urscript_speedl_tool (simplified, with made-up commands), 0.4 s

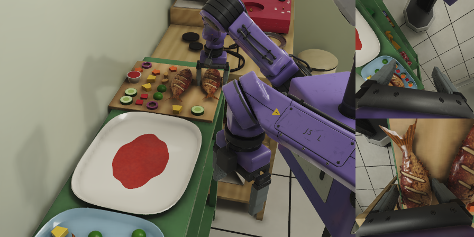R 126 817 1294, 0 100 0, -99 0 10, 87. L 113 578 532, 0 100 0, 56 0 -83, 94. Base. Camera 844, 0 61 79, 100 0 0

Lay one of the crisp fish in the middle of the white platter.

right: speedl(in_tool([0.000, 0.000, -0.002, 0.00, 0.00, 0.00]), a=5)
right: rq_move(36)
left: speedl(in_tool([0.000, 0.000, 0.000, 0.00, 0.00, 0.00]), a=5)
left: rq_move(0)
set_base([0.000, 0.000, 0.000])
